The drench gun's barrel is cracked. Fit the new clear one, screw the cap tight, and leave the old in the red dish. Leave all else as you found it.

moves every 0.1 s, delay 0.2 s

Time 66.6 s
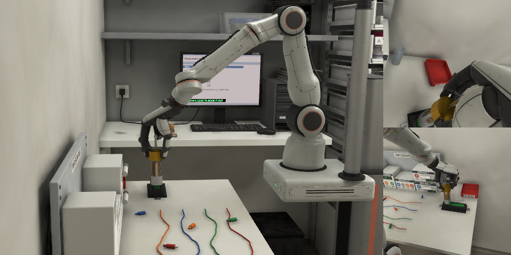C510 R468600687501600501416501555043t522534677i534599678m508598678r486561579l469559572e585482687

R500500501500530500500t500498500i500502500m500502500
R500499500500543500500t500496500i500504500m500504500r500499502l500499502
R500500500501548500500r500500505l500499505
R500500501501550500500t500498500m501503500r500498506l501498505
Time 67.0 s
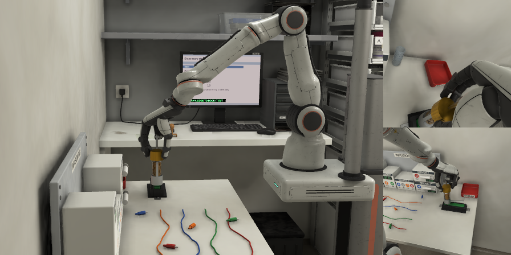C510 R468600687500600500424500565048t521531677i534601678m508600678r486561579l469559572e583482686

R500500501501552499500r500497510l501497508
R500500500501553499500l501498506
R501501500500552499500r500498505l501499505
R501501501500552499500r500500503
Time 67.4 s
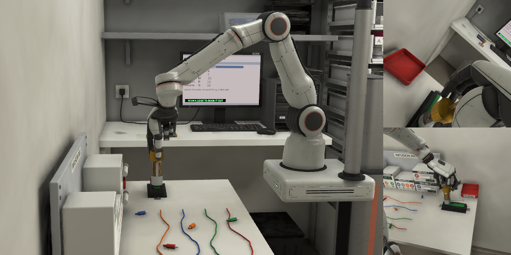C510 R468599688499600500489500599055t521528677i534605678m509605678r486559587l469557579e566489679

R501500501500552499500r500500502l501500502
R501501500500551499500
R501501501499552499500
R501501501499552499500
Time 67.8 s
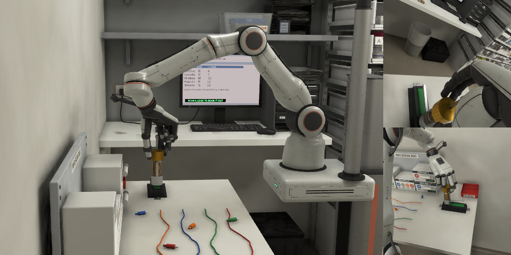C510 R468600687499600501562500579055t521528677i534605678m509605678r486557593l470556584e547501678

R502500501499553500500
R502500500499552500500
R501498501499551500500
R501499501499547500500t500502500i500496500m500498500
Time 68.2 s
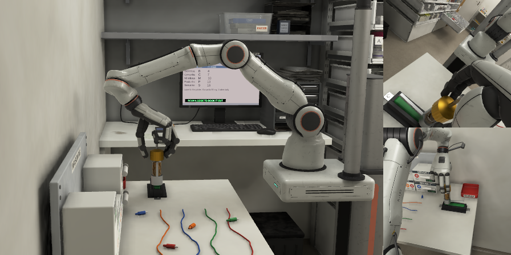C510 R468600687500600501599500512055t521528677i534605678m509605678r486557594l470556585e536511685

R501498501499538501500t500505500i500493500m500495500
R502498500498529501500t500505500i500493500m500495500
R502498499498516501500t500504500i500498499m500495500
R501498500t500499500m500496500
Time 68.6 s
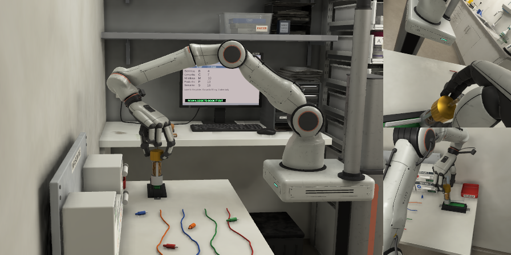C510 R468600688501600501584500446050t521530677i534601679m509602678r486557594l470556585e536511694

Rt501512497i499492498m500495498r500500498l500500498
Rt502528493i498484497m499489496r500500496l500500496
R501499500500498500500t504540487i497478495m499483493r500500496l501500496
R501499500500483500500t504537488i497480495m499484494r500500496l501501496
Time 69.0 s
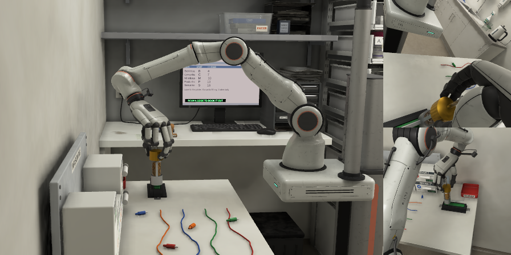C510 R468600687500600500576500435043t521533676i534598678m509598678r486557593l470556584e538509696

R501499500499464500500t503534490r500500496l501501496
R500499500500454500500t502530491i498481495m500486495r500501496
R500499500501451500500t502526493i498483496m500488496r500501496l500501497
R501499500501450500500t502521495i498486497m500491497r500501496l500501497
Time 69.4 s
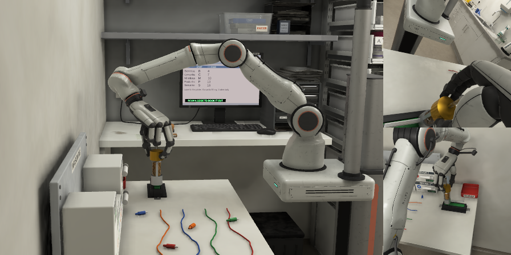C510 R468600687500600499591500458040t522536676i534597678m508597677r486557588l470557579e536511693

R501499500501448500500t501517496i498488497m500492498r499501496l500501497
R501499500501448500500t501515497i499489498m500493498r499501496l500501497
R500499501501448500500t501514497i499490498m500494498r499501497
R500499501501447500500m500495498r500502498l500501498
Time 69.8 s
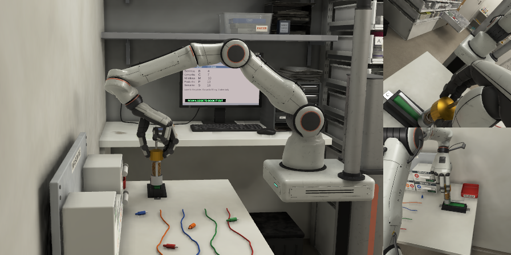C510 R468600687500600498595501532041t521535676i534597678m509597677r486558582l470558575e538509683

R501499500501447500500t501514497i499491498l500501499
R501499500501449501500m500496499r500502499
R501499500500448501500t502515497m500495499
R502499500500450500500t502516497i498490498
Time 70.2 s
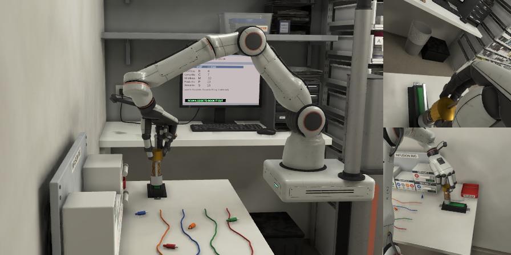C510 R468600687501600499545500590041t521534676i534596678m509597677r486560580l469559572e551498677

R502499500500450501500t502517497
R502500500500451501500t501516497
R502500500499453501500t501515497
R502500500499456501500t501509499i499494499m500497499
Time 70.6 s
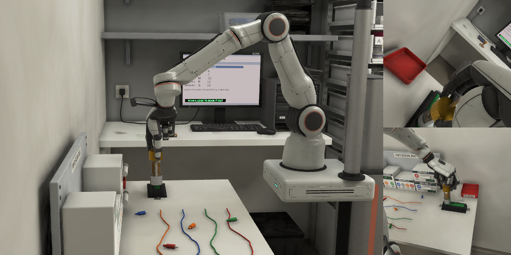C510 R468600687501600500468500595041t521534676i534597678m509597678r486561579l469560572e570487681

R502500500499464501500t500501500i500499500m500499500
R502500500499476501500t500499500i500501500m500501500
Rt500499500i500502500m500502500
R501500500500507501500t501499500i500502500m500502500
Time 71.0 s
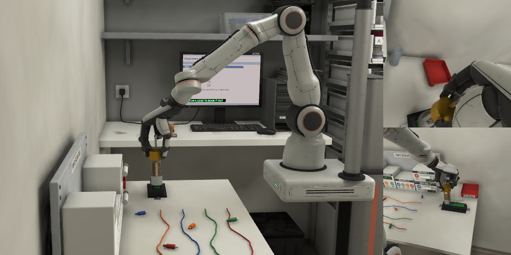C510 R468600687501600501418500557043t521533677i534597679m509597678r486561579l469560572e584482686

R500499500500527501500t501498500i500503500m500503500
R500499500500542501500t501495500i500506500m500505500r500498503l501498503
R500500500501548500500t500495500r500498505l500498505
R500500501501550499500t500498500r500496507l501497508
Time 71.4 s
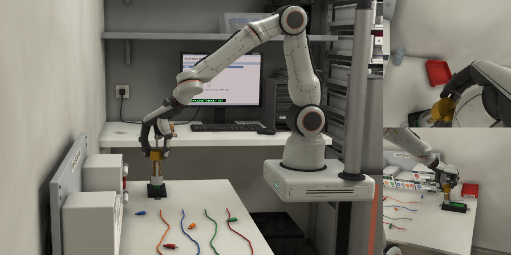C510 R468600687500600500423500564048t521531677i534600679m509600678r486561579l469560572e583482686

R500500501501551499500r500498509
R500500500501552499500t500501500l501500504
R501501499501552499500r500501505l501500502
R501501500500552499500r500500503l500500502
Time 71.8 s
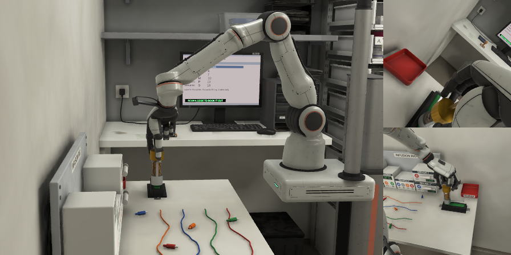C510 R468599688499600500487500599056t521527677i534605679m509604678r486557588l469556580e566488680

R501501501500552499500l500500502
R501500502499551499500l500500502
R501500501499552499500r500500501
R501500501499552499500l501499501
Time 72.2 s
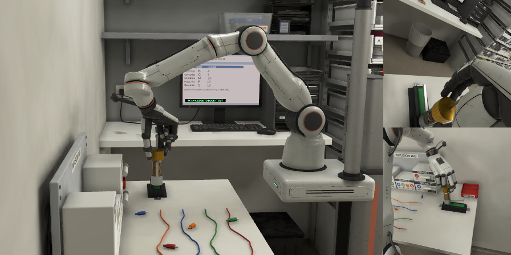C510 R468599687500600501561500579055t521528677i534605679m509604678r486557593l469556583e547501678

R501501501499552500500
R501500501499552500500
R502499501499550500500
R502499501499548500500t500502500i500496500m500498500
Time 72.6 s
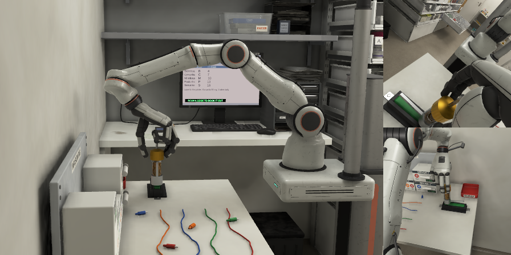C510 R468600687500600500599500513055t521528677i534605679m509604678r486557594l470555584e536511685

R501498500499539501500t500506500i500493500m500495500
R501498500499529501500i500493500m500495500
R501498500498517501500t500505500i500495500m500495500
Rt500503499i499496499m500499499
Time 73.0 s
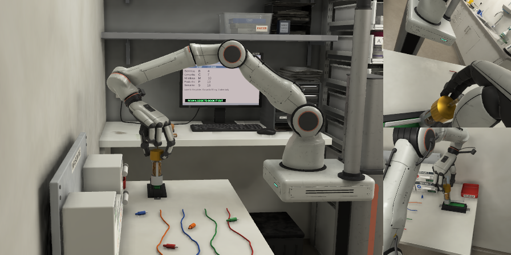C510 R468600687501600501585500447050t521530677i534601679m509602678r486557594l470555584e536510694

Rt502517496i498490497m500493497r500501497l500501498
R501499500500500500500t503530491i498484495m500487495r500500496l501500496
Rt504532491i498483496m500487496r500500496l501501496
Ri498482495m500486496r500500496l501501496
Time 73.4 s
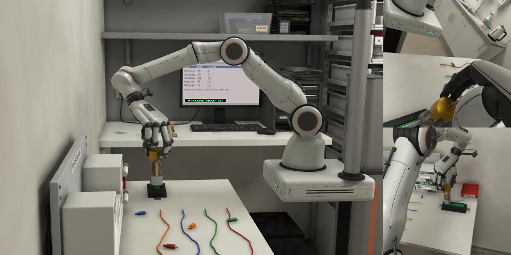C510 R468600687500600499576500435043t521534676i534598678m509598677r486557593l470556584e538509696

R501498500500495501500r500500496l501501496
R501499501500478501500t503529492i497483496m500488496r500500496
R501499501500461500500t502526493i497485496m500490496r499501496l500501497
R500499500500453499500t502524494i498486497m500491497r499501496l500501497
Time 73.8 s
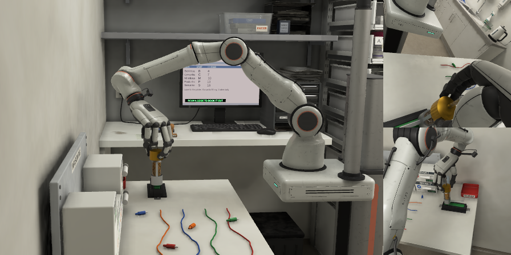C510 R468600687500600499578500437041t522535676i535597678m509597677r486557587l470557578e538509696

R500499500501451499500t501522495i498487497r499501496l500501497
R501499500501450500500t501521495m500492498r500501497l500501497
R501499500502448500500r500502498
R501499501502448500500t501520495i498488497m500493498r500502498l500501499
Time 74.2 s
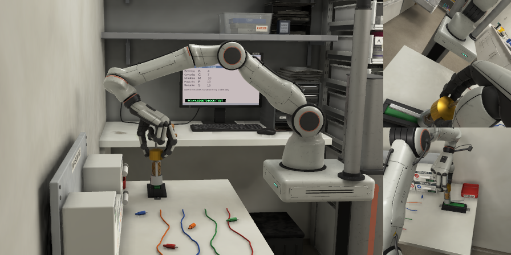C510 R468600687500600498600500497041t522535676i534597678m509597677r486558582l470558574e535512688

R501499501501448500500r499502499
R501499501501448500500r499502499
R501499501501449501500
R501498501500449501500
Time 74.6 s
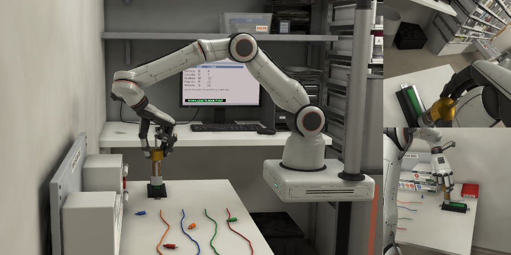C510 R468600687501600499572500569041t521534676i534597678m509597677r486560580l469559572e544504679

R501499501500449501500
R501499501500450501500
R501499500500452501500t502522495i499487497m500492498
R502499500500452501500
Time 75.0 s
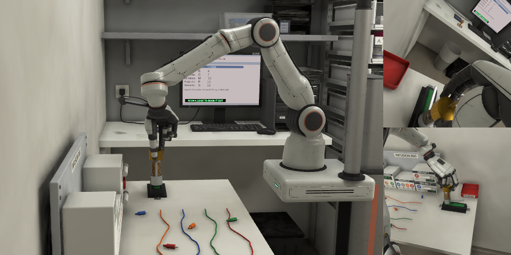C510 R468600687501600500501500600041t521534676i534597678m509597677r485561580l469560572e562491678

R502499500499453501500t502522495
R502499501499458501500t501511498i499493499m500496499
R502499501499467501500t500499500i499500500m500499500
R501499500499481502500i499501500m500501500
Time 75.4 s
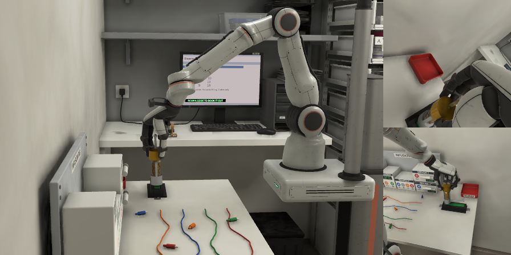C510 R468600687501600501433500574041t521535676i535597678m509597677r485561580l469560572e580483684

R500500501499494501500t500499500i500502500m500502500
R500499501499512501500t500499500i500502500m500502500
R500499501500532500500t500498500i500503500m500502500
R500499500501544500500t500495500i500505500m500504500r500499502l501497503
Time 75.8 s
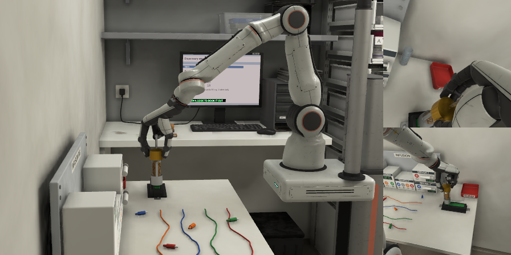C510 R468600687500600501413500549045t521532676i534599678m509599678r485561580l469560572e586481687

R500500500501548500500m500504500r500497509l500498504
R500500501501549500500t500498500r500499507l501497508
R500500501501551499500r501499504l500499505
R500500500501552499500t500501500r500500503l501500503
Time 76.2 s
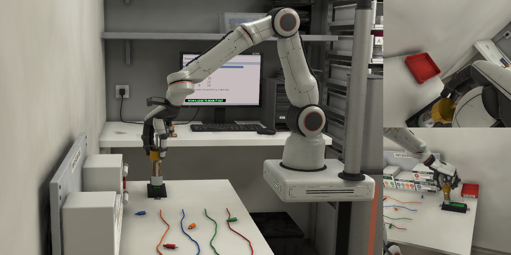C510 R468599687500600500454500589054t521528677i534604679m509603678r486559583l469557575e575484682

R501501500500552499500r500500503l501500502
R501501501500552499500r500500503l501500502
R501501501500551499500r500500503l500500502
R501501501500552499500l500500503
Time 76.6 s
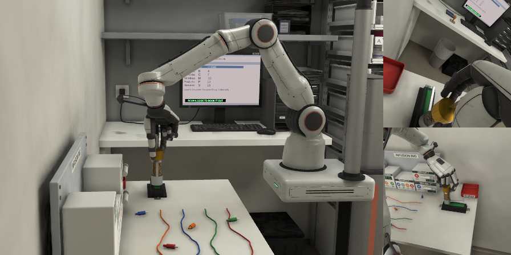C510 R468599687499600500530500595055t521528677i534605679m509604678r486558589l469556581e555495677

R502500501499552499500r500499502
R501500501499552500500r500499502
R501500501499551500500
R502500500499550500500
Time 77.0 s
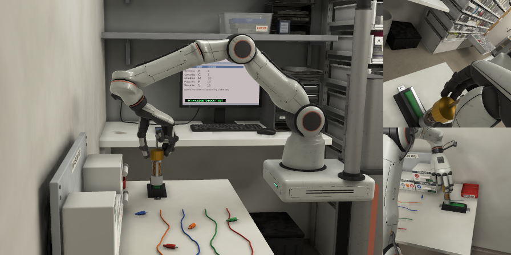C510 R468599687500600501589500546055t521528677i534605679m509604678r486558593l469556584e539508681

R501499501499550500500
R501499501499546500500t500503500i500495499m500498500
R502498501498538500500t500505500i500493499m500495500
R502498500498528501500
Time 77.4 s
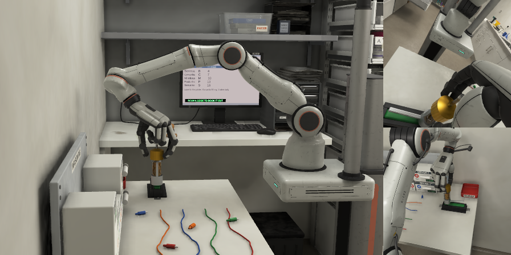C510 R468600687500600501596500472055t521528677i534605679m509604678r486557594l469556585e535512690

R501498500499515501500t500504500i499501500m500495500
Rt500499500i499501500m501500500
Rt501513497i499493499m500494498r500500498l501500498
Rt502528492i499485497m499487495r500500496l501500496
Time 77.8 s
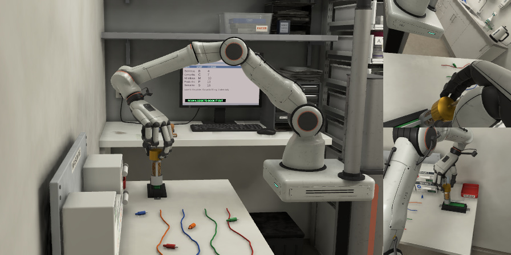C510 R468600688500600501576500435045t521533677i534600678m509599678r486557594l469556585e538509696

R501499500499497500500t504539487i498480495m499481493r500500496
R501498500499480500500t503537488r500500496l501501496
R501498500500462501500t503538488i497479495m499481494r500500496l501501496
R501499499500453500500r500500496
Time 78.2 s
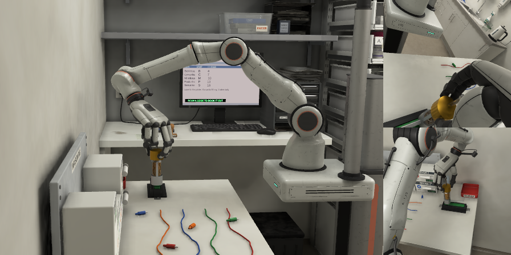C510 R468600688500600500577499436041t522536676i534598678m509598677r486557590l470556581e538509696

R501499500501451500500r500501496l500501497
R500499500501450500500i498480494m500482493r500501496l500501497
R500499500501449500500
R500499500502449500500r499501497l500501497
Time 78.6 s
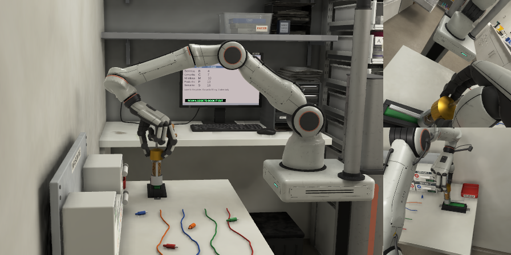C510 R468600687499600498600501496040t521536676i533598678m508597678r486557585l470557577e535512688

R501499501502448500500
R501499501501447500500r499502498
R501498501501448500500
R501498501500450501500
